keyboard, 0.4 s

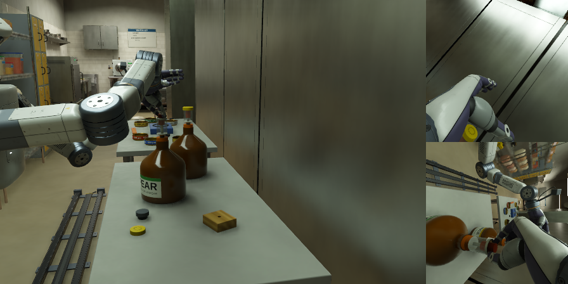R -183 170 1248, 45 81 38, -68 4 73, 10, tips 16 28 125, 16 61 126, 7 45 63, -10 43 56, -22 42 51. L -157 59 1502, 93 0 -36, -33 36 -87, 96, tips 15 12 123, 21 -106 124, 4 -106 125, -13 -107 122, -28 -104 102. Camera 479, 0 21 98, 100 0 0

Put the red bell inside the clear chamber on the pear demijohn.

R> a29 f20 s33 z32 thumb 0 -23 0 index 0 27 0 middle 0 -1 6 ring 0 -3 5 little -1 -1 2
